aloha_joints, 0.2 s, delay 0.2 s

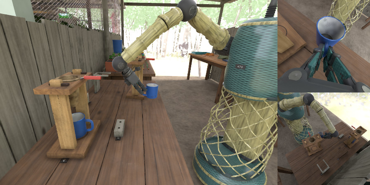R joints 116 -6 -11 69 11 -88 -7, 783 -231 871, -64 2 -77, 3 100 0, 10. Torso joints 598. Base. Camera 1170 537 1187, -40 -84 -36, -91 42 2
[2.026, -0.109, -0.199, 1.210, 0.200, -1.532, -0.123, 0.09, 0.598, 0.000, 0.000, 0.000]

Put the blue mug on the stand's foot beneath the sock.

[2.091, -0.178, -0.191, 1.339, 0.057, -1.438, -0.338, 0.00, 0.598, 0.000, 0.000, 0.000]
